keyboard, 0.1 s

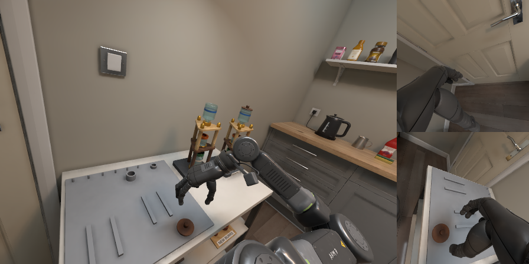R 74 365 349, 0 100 0, -99 0 -12, 68, tips 15 5 124, 24 88 126, 6 89 126, -10 40 66, -21 39 59. L -443 117 2, 0 100 0, 92 0 -38, 96, tips 15 12 123, 21 -106 124, 4 -106 125, -13 -107 122, -28 -104 102. Base. Head -68 17. Camera 500, 9 37 92, 97 -23 0

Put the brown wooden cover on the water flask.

R> a1 f18 s2 q3
